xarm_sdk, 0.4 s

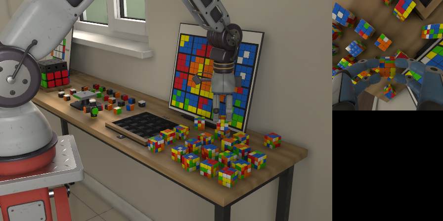R 384 -573 866, 0 0 -100, 89 -46 0, 29, tips 18 -23 130, 18 22 131, -18 22 131, -18 -23 131. Base. Camera -568 -62 1286, 89 -31 -34, -34 -94 -2
arm.set_servo_cartesian([383.9, -572.5, 865.5, 179.9, 0.3, 62.3])
arm.set_gripper_position(193)
arm.move_thumb(18.4, -22.7, 130.5)
arm.move_index(18.4, 21.9, 130.7)
arm.move_middle(-18.4, 21.7, 130.7)
arm.move_ring(-18.4, -22.5, 130.9)
base.move(0.0, 0.0, 0.0)

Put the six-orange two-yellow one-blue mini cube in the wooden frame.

arm.set_servo_cartesian([468.0, -513.9, 866.4, 179.6, -0.2, 19.4])
arm.set_gripper_position(91)
arm.move_thumb(18.4, -18.2, 128.2)
arm.move_index(18.4, 13.3, 126.4)
arm.move_middle(-18.4, 13.0, 126.6)
arm.move_ring(-18.4, -13.1, 126.2)
